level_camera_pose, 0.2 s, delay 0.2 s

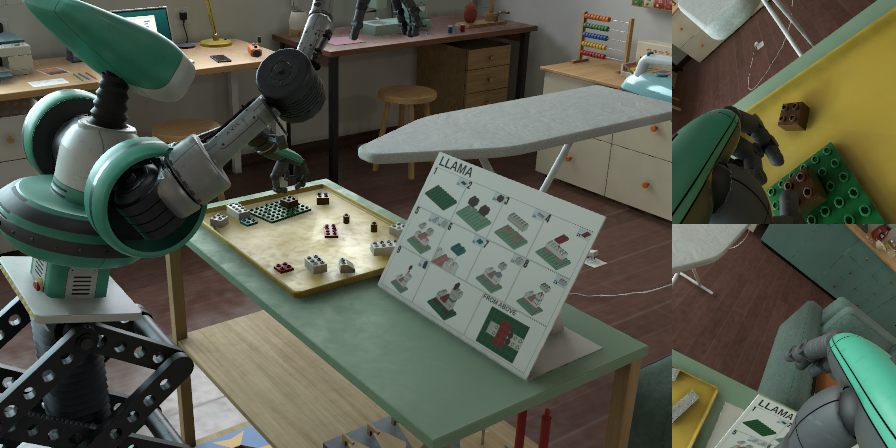R 87 272 1611, -1 100 0, 89 1 47, 96, tips 15 -12 123, 21 106 124, 4 106 125, -13 107 122, -28 104 102. L -114 729 1956, -1 100 1, -77 0 -64, 13, tips 17 -27 107, 18 -66 108, 6 -44 67, -10 -41 59, -22 -40 54. Base. Camera 1536, 0 38 92, 100 0 0
R522568653499600500589501547096t500500500i500500500m500500500r500500500l500500500 L472682739499600501423500436013t500500500i500500500m500500500r500500500l500500500 B500500500

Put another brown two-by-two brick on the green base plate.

L480681744499600500409499460013t500500499i500499500m500500507r500500504l501502505
